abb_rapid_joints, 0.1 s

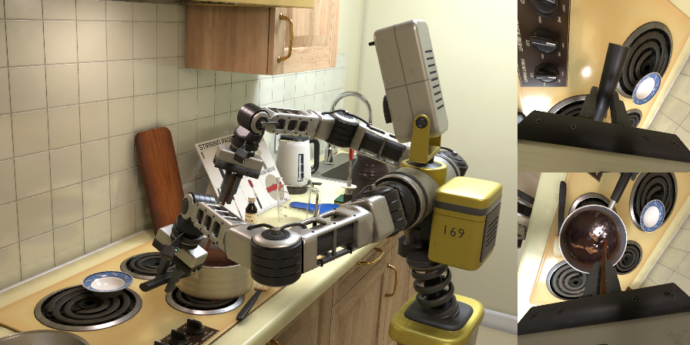R joints 109 -17 -87 55 -85 86 -61, 465 181 238, 25 15 -96, 68 67 29, 9. L joints 67 80 -68 109 -108 71 123, 466 402 93, 42 4 -91, 91 3 42, 23. Torso joints 466. Base. Camera -375 1341 673, 52 -81 -25, -83 -55 4
T_ROB_R: MoveAbsJ [108.8,-16.6,-86.6,55.3,-85.4,85.7,-60.6], vmax, fine, tool0;
T_ROB_R: g_MoveTo 8.7;
T_ROB_L: MoveAbsJ [66.9,80.2,-67.6,109.3,-108.0,70.5,123.0], vmax, fine, tool0;
T_ROB_L: g_MoveTo 22.9;
Set_torso [465.5];
Set_base [0.0,0.0,0.0];

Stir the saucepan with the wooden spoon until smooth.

T_ROB_R: MoveAbsJ [109.1,-15.4,-84.6,61.9,-83.1,86.5,-55.3], vmax, fine, tool0;
T_ROB_R: g_MoveTo 0.0;
T_ROB_L: MoveAbsJ [67.0,80.1,-67.7,109.3,-108.2,70.7,123.3], vmax, fine, tool0;
T_ROB_L: g_MoveTo 17.3;
Set_base [-0.1,0.0,0.0];
